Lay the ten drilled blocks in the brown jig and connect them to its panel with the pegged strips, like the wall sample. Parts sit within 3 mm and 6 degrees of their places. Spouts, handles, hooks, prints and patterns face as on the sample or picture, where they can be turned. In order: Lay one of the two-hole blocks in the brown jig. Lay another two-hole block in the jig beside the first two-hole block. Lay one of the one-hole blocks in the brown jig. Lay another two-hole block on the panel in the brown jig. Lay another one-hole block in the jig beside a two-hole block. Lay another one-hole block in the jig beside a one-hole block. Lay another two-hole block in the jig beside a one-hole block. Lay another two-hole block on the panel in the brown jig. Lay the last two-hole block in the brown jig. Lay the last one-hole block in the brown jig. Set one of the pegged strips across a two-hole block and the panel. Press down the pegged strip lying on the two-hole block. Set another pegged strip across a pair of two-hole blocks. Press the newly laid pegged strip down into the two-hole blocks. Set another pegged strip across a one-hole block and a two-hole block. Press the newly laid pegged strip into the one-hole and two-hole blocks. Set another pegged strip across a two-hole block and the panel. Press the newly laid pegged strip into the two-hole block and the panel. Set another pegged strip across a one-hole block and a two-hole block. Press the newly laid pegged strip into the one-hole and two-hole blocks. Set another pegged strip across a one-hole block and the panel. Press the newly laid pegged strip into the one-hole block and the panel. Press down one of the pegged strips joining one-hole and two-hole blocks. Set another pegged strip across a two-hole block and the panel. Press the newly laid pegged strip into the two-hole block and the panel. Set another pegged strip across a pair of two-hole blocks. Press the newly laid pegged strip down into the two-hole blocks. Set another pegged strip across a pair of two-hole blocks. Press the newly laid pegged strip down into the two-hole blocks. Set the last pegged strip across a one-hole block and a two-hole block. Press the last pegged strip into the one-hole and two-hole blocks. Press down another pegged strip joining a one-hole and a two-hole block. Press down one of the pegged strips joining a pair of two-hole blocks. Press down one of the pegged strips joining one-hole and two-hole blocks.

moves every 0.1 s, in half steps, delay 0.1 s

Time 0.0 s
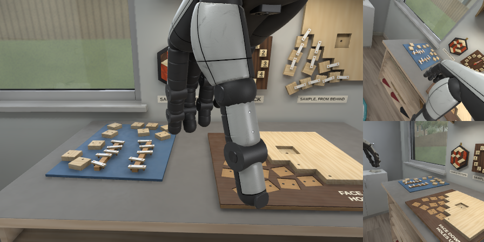C519 R506525306499600500465499594136t521485675i530648677m506649678r482650673l460647646e430465233

hold
Ri499500500m500497500
Ri497500500m500473498r500485502l500497502
Ri494500500m501438479r501441491l502469509
Ri493500499m502423446r502416458l509424494
Rm503444439r503429424l511413454
Rm502476456r501467433l506445432
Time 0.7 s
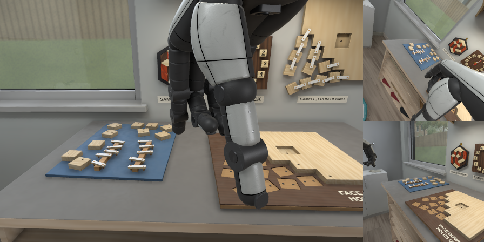C519 R506525306499600500465499594100t521484675i523644678m507567629r484563631l468570639e430465233

Rm501495483r501494465l502484452
Rm500498491l499503479
Rm500500493r501500498l501502495
Rm500500495l501501496 B503498499
Rl501500498 B512492498
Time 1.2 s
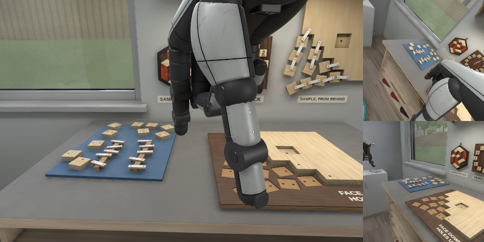C519 R506525306499600501465499594097t521484675i522643678m509562606r486557595l469556587e430465233

R499500502l500500498 B525485496
B536478494
B544473493
B550469492
Rl501500500 B552468491
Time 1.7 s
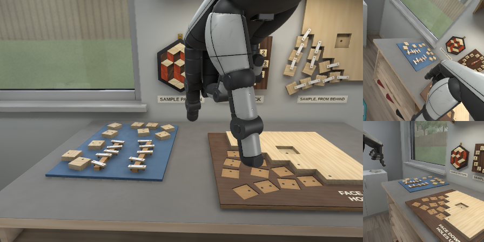C519 R511525324499600501467499594097t521484675i522643678m509562606r486557594l469556585e433465249

B551469491
B547471492
R498498499 B540475493
B530482495
B519489497
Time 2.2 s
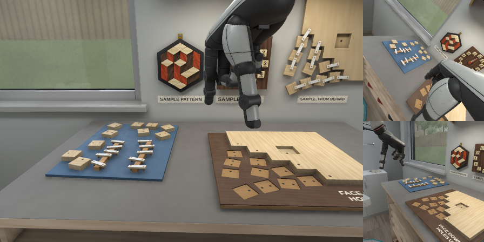C519 R521525352499600500470500595097t521484675i522643678m509562606r486557594l470556585e441465279

hold
hold
hold
hold
hold
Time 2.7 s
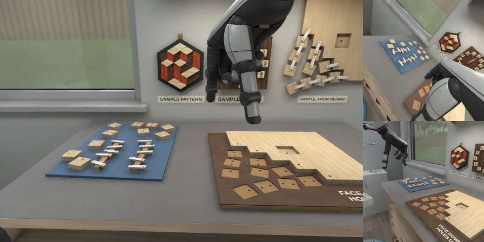C519 R521525354499600501470499595097t521484675i522643678m509562606r486557594l470556585e442465284

R488506516500502500500t500503501i499499500
R473512532500504500500t500508501i499493500
R455522551502508501500t500511501i500491500
R444528565502510501500t500512500i500492499
R434534578502512501500t500512500i500492499
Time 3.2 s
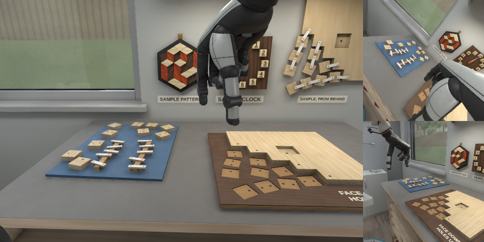C519 R513530364498600500475499597080t522496677i521633678m509562606r486557594l470556585e438465283

R432534584502512501500t500513500i500489500
R430536583503512502500t500513500i500488500
R432536581504512501500t500512500i500488500
R433534579506512502500t500512500i500489496
R433534579506512502500t500510498i500488489
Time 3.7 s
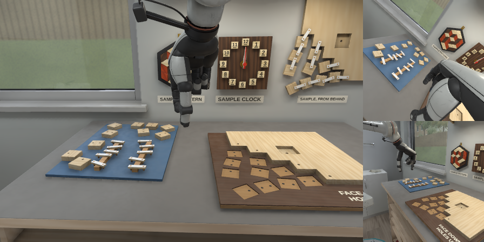C519 R495539386496600500486499599052t522515677i521615677m509562606r486557594l470556585e437465280

R433536582503512502500t500510492i502488481
R432534581503512502500t500510484i501494487
R432534581506512502500t501507485i501497491
R432534581506514502500t500503492i500498496
R433534579505514504500t501504492i500500501
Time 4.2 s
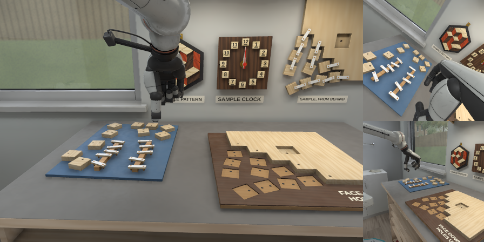C519 R477549408493600501498499600031t523529660i523602658m509562606r486557594l470556585e441465285

R432536581505512504500t501506494i500499503m500500498r500501498l500500498
R433536582504512501500t500501497i500500498m501500500r500500499l500500499
R433534582504512501500t499499504i500497498r500500499
R430534583505512504500t500502503i501494497m500500497r500501497l501500498
R433534579505512504500t501500498i500500499m499500500r500500501l501500501
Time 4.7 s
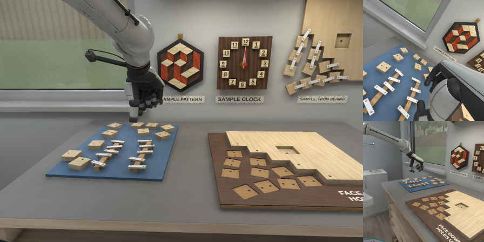C519 R459559430491600502509499600027t522532658i523599657m509562605r486557593l470556584e444466299

R434534578503512502500
R433534579503512502500m500500502
R433536579505512504500
R433536579505512504500
R433534579503512502500
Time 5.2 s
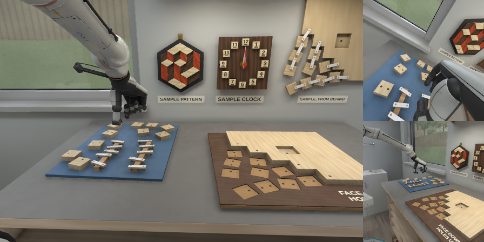C519 R443568449489599503519499598028t524532655i523601656m509562605r486557594l470556585e443470314

R433534582502512504500
R434536581502512504500
R437536578503512502500
R439536572503512502500
R445538564503510502500
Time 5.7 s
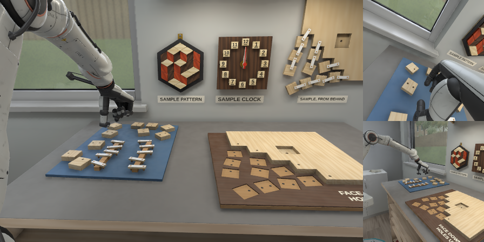C519 R425577471487599504530500595028t524532655i523601656m509562605r486557594l470556585e437481335

R463536544503508502500
R482530524
R493516509504504501500
R499506502503502500500
hold
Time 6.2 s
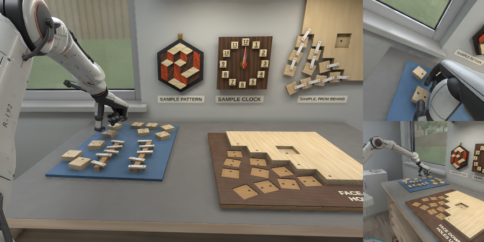C519 R418585480486599506535500594028t524532655i523601656m509562605r486557594l470556585e433490346

hold
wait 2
R501496498
R502496497
hold
hold
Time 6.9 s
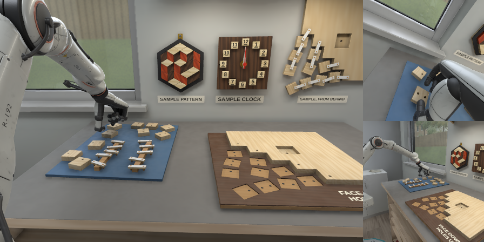C519 R418585480486599506535500594028t524532655i523601656m509562605r486557594l470556585e433490346

hold
R504510501
R510524503
R509526502500502500500
R503516500
R500508497
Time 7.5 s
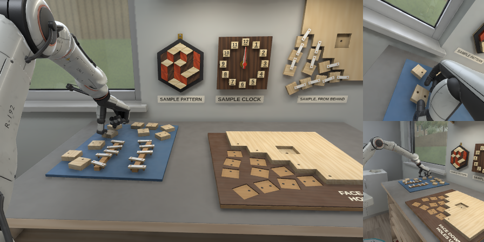C519 R420589480486599506536500593028t524532655i523601656m509562605r486557594l470556585e433492347

R500506497
hold
hold
hold
R501498498t501508500i501495500
hold
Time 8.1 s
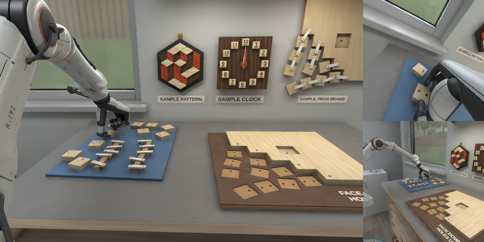C519 R420591480486599506536500593028t524532655i523601656m509562605r486557594l470556585e433492348

Rt500504500i500495500
Ri500498499r500500499
Rt500505498i501495498m500500497r500501497l500500497
Rt500509497i501492497m500500495r500500496l501500496
Ri501491497r500500496
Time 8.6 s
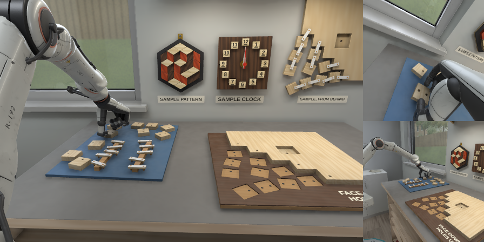C519 R420591480486599506536500593024t524535655i524599657m509562604r486557592l470556583e433492348

Rm500500495r500500496l501501496
Rm500500496r500500496
Rm500500496r500500496l501501497
Rm500500496r500501496l500501497
R501488498m500500496r500501496l500501497
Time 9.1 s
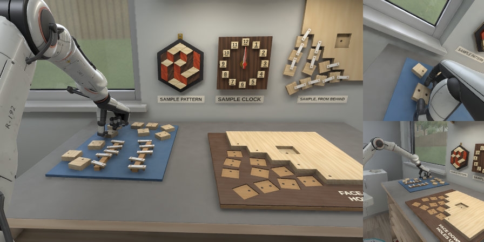C519 R420591480486599506536500593024t524535655i523599657m509562596r486557586l470557577e433492348

R501472498m500500496r499501496l500501497
R516454492502506501500m500500496r499501496l500501497
R543448480499516502500
R572454470499524502500m500501497r500502498l500501498
R590472463500528500500
